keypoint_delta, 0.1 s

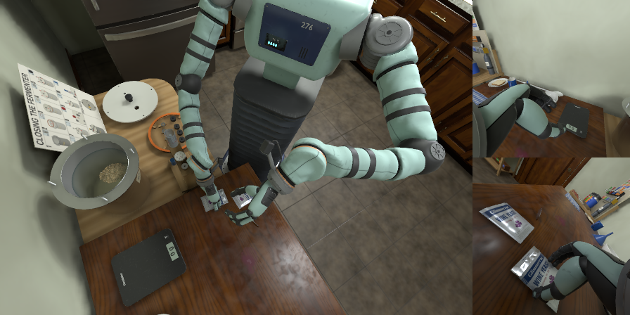R -26 853 224, 0 100 0, 40 0 -92, 52, tips 12 6 105, 18 71 105, 3 71 105. L 28 506 124, -70 70 15, 20 0 98, 32, tips 13 -17 105, 18 -61 105, 3 -62 105. Base. Camera 868, 7 90 44, 100 -7 0

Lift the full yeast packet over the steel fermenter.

R509501531513501490491501513t500504500i500495500m500497500 L499500501500499495502499504t500500500i500501500m500500500 B500500500
